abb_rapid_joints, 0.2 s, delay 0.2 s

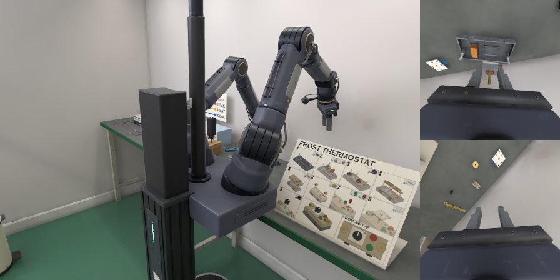R joints -35 38 -33 85 -1 45 -131, 587 -136 283, 34 4 -94, 61 75 25, 38. L joints -13 58 -29 85 40 23 120, 620 198 82, 37 -16 -92, 38 92 0, 35. Torso joints 583. Base. Camera -571 -732 612, 60 74 -31, 77 -63 0
T_ROB_R: MoveAbsJ [-35.2,37.6,-33.3,85.1,-0.8,44.6,-131.1], vmax, fine, tool0;
T_ROB_R: g_MoveTo 37.9;
T_ROB_L: MoveAbsJ [-13.3,57.5,-29.5,85.2,40.0,22.9,120.1], vmax, fine, tool0;
T_ROB_L: g_MoveTo 34.9;
Set_torso [583.2];
Set_base [0.0,0.0,0.0];

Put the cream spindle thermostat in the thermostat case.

T_ROB_L: MoveAbsJ [-8.0,61.4,-24.1,84.5,42.0,17.3,115.4], vmax, fine, tool0;
T_ROB_L: g_MoveTo 29.0;
Set_base [0.2,-0.1,0.0];
